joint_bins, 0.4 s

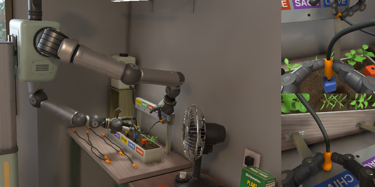R joints 65 24 -57 38 -74 -1 -2, 696 -178 207, 12 51 -85, -12 86 49, 7, tips 0 -14 144, 23 79 145, 0 11 144, -23 84 143. L joints 3 -3 -54 76 39 -4 90, 564 -108 157, 95 -25 -19, -27 -96 -10, 7, tips 0 14 144, 23 -78 145, 0 -11 144, -23 -78 145. Torso joints 917. Base. Camera -318 -1597 751, 51 83 -22, 86 -51 5

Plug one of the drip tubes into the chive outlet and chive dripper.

128 128 128 127 128 128 128 0 128 128 128 128 128 128 128 128 128 128 128 128 129 126 129 120 127 133 131 0 128 128 128 128 128 128 128 128 128 128 128 128 128 128 128 128
